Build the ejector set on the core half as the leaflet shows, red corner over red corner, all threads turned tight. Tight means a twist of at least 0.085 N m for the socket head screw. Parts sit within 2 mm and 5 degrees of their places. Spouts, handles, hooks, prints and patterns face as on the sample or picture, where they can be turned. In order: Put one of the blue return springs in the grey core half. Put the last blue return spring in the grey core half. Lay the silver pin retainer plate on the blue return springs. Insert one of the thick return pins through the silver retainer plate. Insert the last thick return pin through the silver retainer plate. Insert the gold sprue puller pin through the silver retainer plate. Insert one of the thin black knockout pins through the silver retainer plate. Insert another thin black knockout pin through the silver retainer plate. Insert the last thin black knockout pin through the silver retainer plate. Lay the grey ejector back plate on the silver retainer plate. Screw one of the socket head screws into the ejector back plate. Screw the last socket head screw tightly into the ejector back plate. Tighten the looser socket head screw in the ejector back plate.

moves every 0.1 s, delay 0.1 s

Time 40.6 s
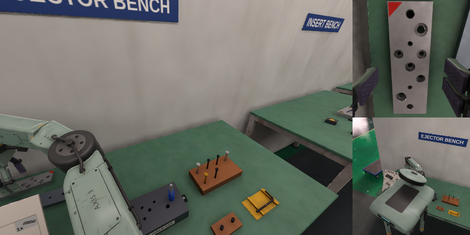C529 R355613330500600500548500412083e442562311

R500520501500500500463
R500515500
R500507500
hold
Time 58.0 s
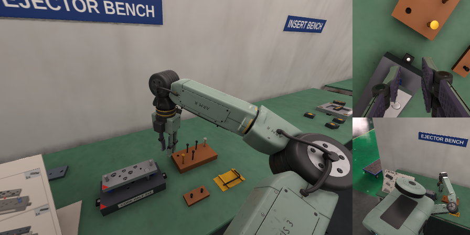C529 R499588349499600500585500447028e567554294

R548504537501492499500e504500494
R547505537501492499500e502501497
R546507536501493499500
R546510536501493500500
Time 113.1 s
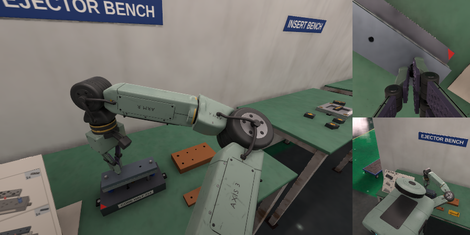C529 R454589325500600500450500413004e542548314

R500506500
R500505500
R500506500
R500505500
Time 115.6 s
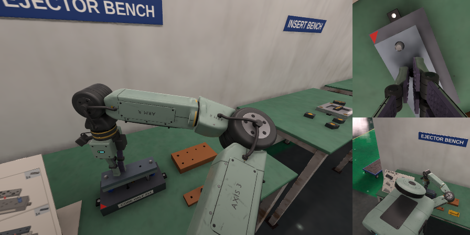C529 R454593325500600500520500598004e543547313

R499501501500559500500e499499500
R499501501500559500500e499500500
R500501501500558500500e499500500
R500501501500558500500e499500500
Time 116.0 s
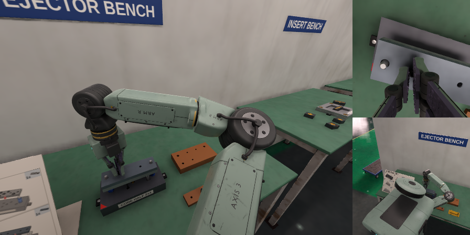C529 R454593325500600500586500551004e542547313

R500501501500558499500e499500501
R500501501500559499500e499500501
R500501501500559500500e500500500
R500501501500558500500e501500500
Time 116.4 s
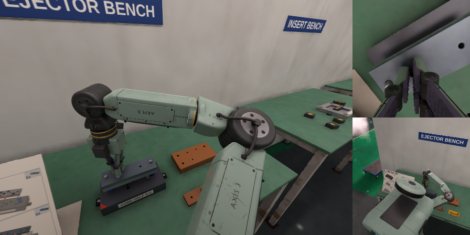C529 R454593325500600500596500471004e542547313

R501501501500554500500e501499499
R501501501500547500511
R500501501500529500500
R500501501500511500500
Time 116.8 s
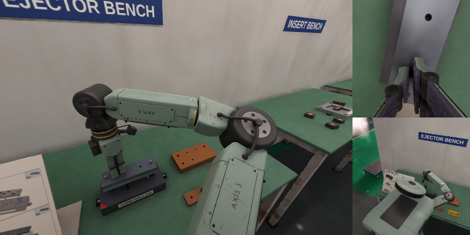C529 R454593325500600500558500418004e543545312

hold
hold
hold
R500500499500497500500
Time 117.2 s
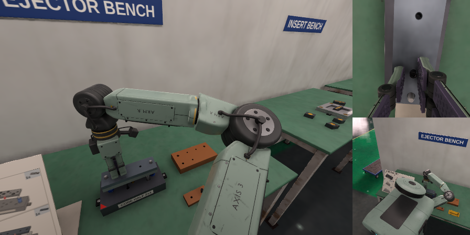C529 R454593326500600500550500413017e543544311

R500500500500482500500
R500500500500464500500
R499500500500451500500e496527517
R499500499500446500500
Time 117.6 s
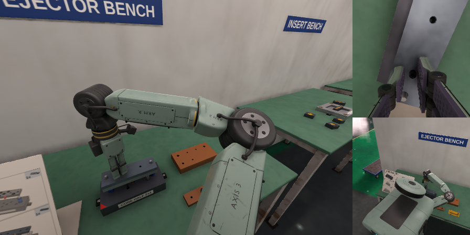C529 R454593325500600500581500442017e542550315

R500500499500443500500e495519511
R500500499500443500500e498510505
R500500499500443500500e498501501
R500500499500442500500e499501501
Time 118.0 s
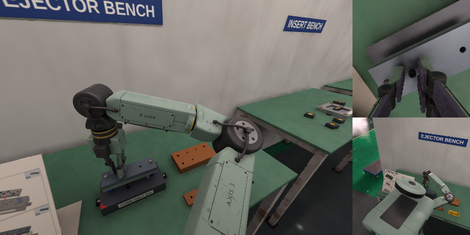C529 R454593325500600500600500509017e541555318

R500500499501443500500e500500500
R501500499501442500500e500499499
R501500500500443500500e500502501
R501500500500442500500e501501500
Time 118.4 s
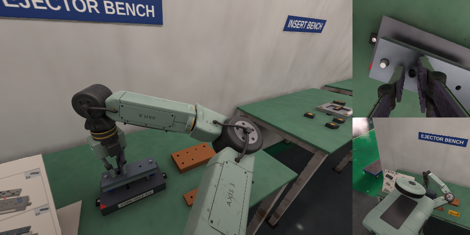C529 R454593325500600500554500584017e541556318

R500500500500442500500e502495497
R501500499500443500500e501498498
R501500500500443500500e501499499
R501500501500442500500e500503501
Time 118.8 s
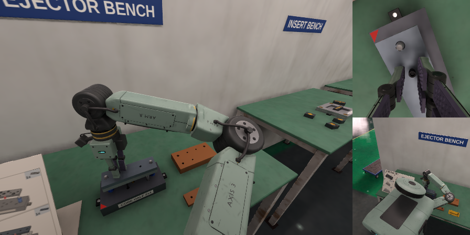C529 R454593325500600500486500599017e541555317

R501500501500442500500e500501500
R501500500500443500500e500501500
R501500500500442500500e500502501
R500500501500443500500e500500500
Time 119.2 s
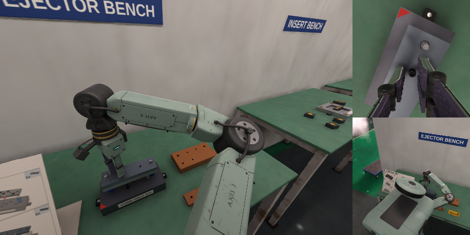C529 R455593325500600500413500549017e542556318

R500500501500442500500e501496498
R500500501500442500500e500498499
R500500501500442500500e500498499
R500501501500443500500e499504502
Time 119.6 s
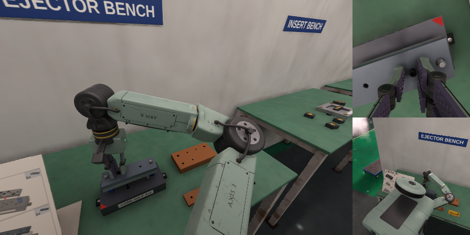C529 R455593325500600500402500480017e542555317

R500500501500446500500e500499500
R499500500500453500490
R499500500500466500500e497507504
R499500500500480500500
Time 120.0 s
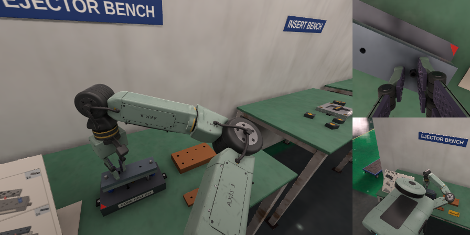C529 R455593325500600500439500420015e541557318

R500500500500491500500
hold
hold
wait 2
R501499501501518500500
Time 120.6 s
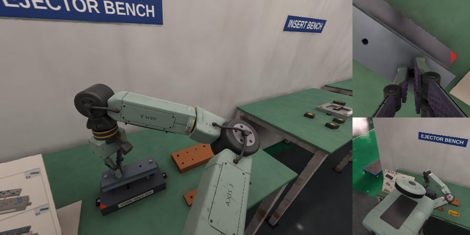C529 R455593325500600499450499414007e541558319

R501499501501538500500
R501499500500551500500
R501499500500557500500e505469483
R501499500500560500500e503475486
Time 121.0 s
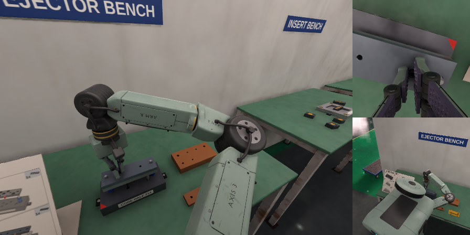C529 R455593325499600500413499450006e543550314

R501499500500560499500e501488493
R500499500500560500500e500499499
R500499500500559500500e499503502
R500499500500560500500e500498499
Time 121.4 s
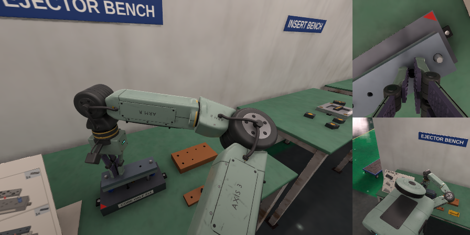C529 R455593325500600500405500531006e543548313

R500499500500560500500e499497499
R500500500500561499500e499500501
R500500500500560500500e499499500
R500500500500558500500e499498499
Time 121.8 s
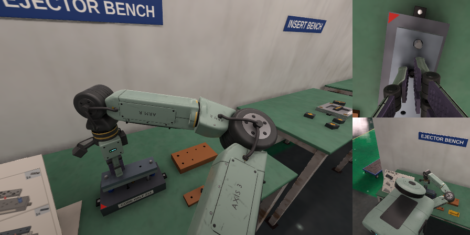C529 R455593325500600500460500592006e543547313

R499500500501558500500e499501501
R499500500500560499500e498498500
R499500501500558500500e499497499
R500500501500559500500e499501501
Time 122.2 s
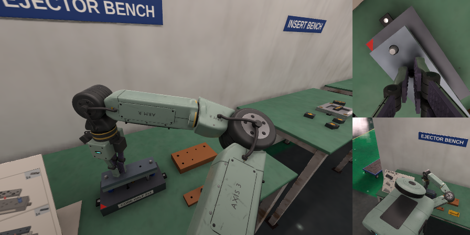C529 R454593325500600500540500592006e542547313

R500500501500558500500e500500500
R500500501500559500500e499498499
R500500501500560500500e499501501
R500500501500559500500e499505503
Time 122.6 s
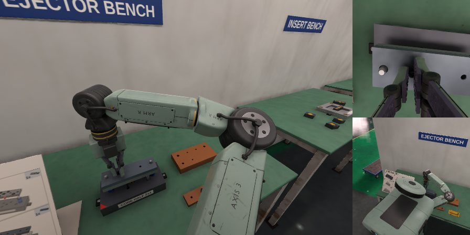C529 R454593325500600500594500533006e543547313

R500500501500559500500e499500500
R500500501500559499500e499499500
R500500501500559499500e500496498
R500500501500555500500e500499500
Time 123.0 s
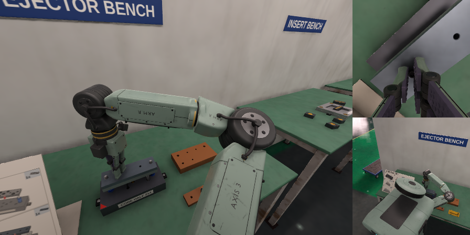C529 R454593325500600500592500462006e542547313

R501500501500546500510e501495496
R500500501500529500500
hold
hold
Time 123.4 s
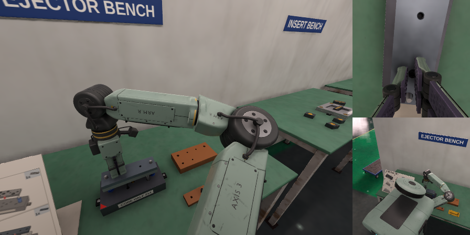C529 R454593325500600500550500413015e542545312

R501500500500497500500
R500500500500482500500
R500500500500464500500
R499500500500452500500e496525516
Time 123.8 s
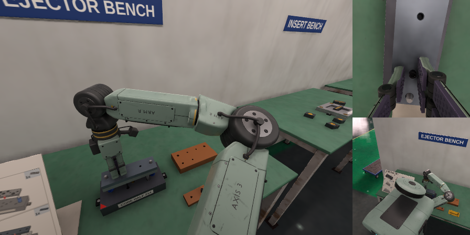C529 R454593326500600500563500423017e542548314

R499500499500446500500
R500500499500444500500e497514508
R500500499500442500500e499507503
R500500499501442500500e500501500
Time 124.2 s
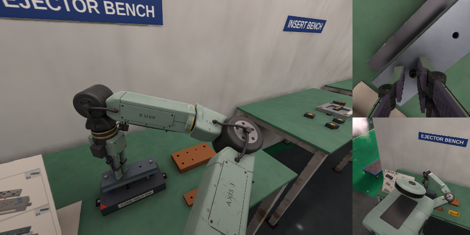C529 R454593325500600499599500488017e541555317

R500500499500442500500e500499500
R500500499500442500500e500501501
R501500499500442500500e501499499
R501500499500442500500e501502500
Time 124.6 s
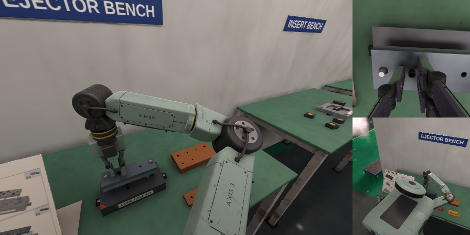C529 R454593325500600500577500564017e541556318

R501499500500443500500e501501500
R500500500500443500500e501500500
R500500500500443500500e501499499
R501500500500441500500e502498498
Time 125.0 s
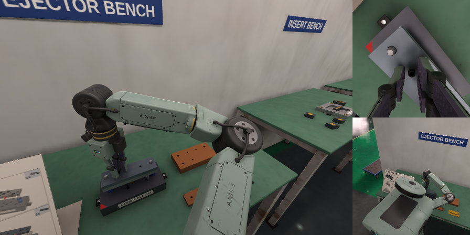C529 R454593325500600500517500599017e541556318

R501499500500442500500e502498498
R501500500500443500500e501501500
R501500500500442500500e502500499
R501500501500443500500e500502501
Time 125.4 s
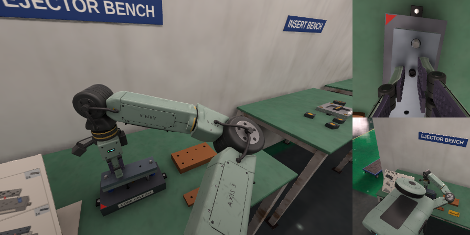C529 R455593325500600500439500579017e542555317

R501500501500443500500e500502501
R500500501500442500500e499500500
R500500501500443500500e500498499
R500500501500442500500e500498499
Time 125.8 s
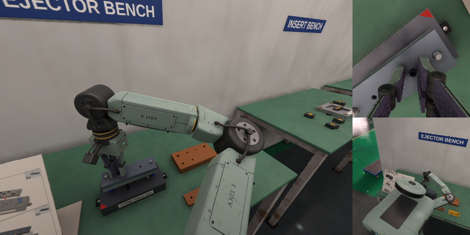C529 R455593325500600500400500500017e542556317

R500500501500444500500e500498499
R499500501500447500500e500500500
R499499500500454500490
R500500500500466500500
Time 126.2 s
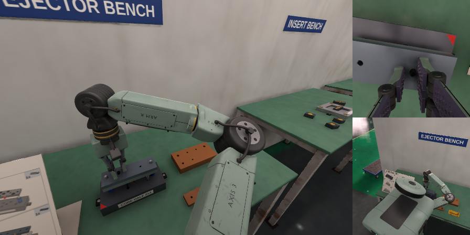C529 R455593325500600500428500430017e541556318

R500501500500478500500
R500500500500490500500
R500500501
hold
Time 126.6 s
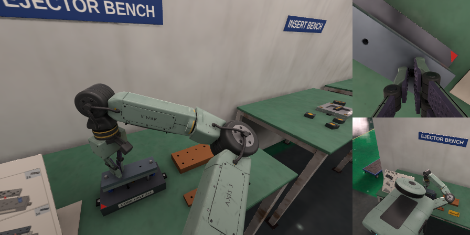C529 R455593325499600500450499413006e541560319

hold
R501500501500519500500
R501500500500538500500e505479489
R501500500501551499500
